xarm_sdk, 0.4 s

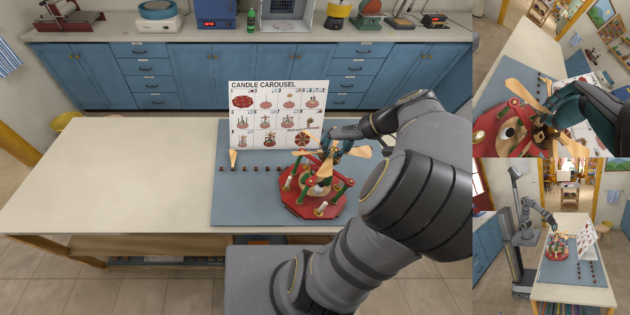R 384 -119 273, -3 -1 -100, 52 85 -3, 7, tips 13 28 104, 20 48 105, 5 49 105. Base. Head 0 52. Camera 15 159 721, 62 0 -78, 0 -100 0
arm.set_servo_cartesian([384.5, -118.9, 273.0, -178.3, -1.3, 148.5])
arm.set_gripper_position(76)
arm.move_thumb(12.9, 28.5, 103.8)
arm.move_index(20.3, 47.9, 105.4)
arm.move_middle(5.3, 48.7, 104.7)
base.move(0.0, 0.0, 0.0)
head.move(0.1, 51.6)

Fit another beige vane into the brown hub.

arm.set_servo_cartesian([383.4, -121.8, 259.0, -178.8, -2.1, 149.6])
arm.set_gripper_position(0)
arm.move_thumb(15.4, 41.4, 99.2)
arm.move_index(18.6, 40.1, 102.5)
arm.move_middle(5.3, 42.9, 101.8)
base.move(0.0, 0.1, 0.0)
head.move(0.0, 51.6)
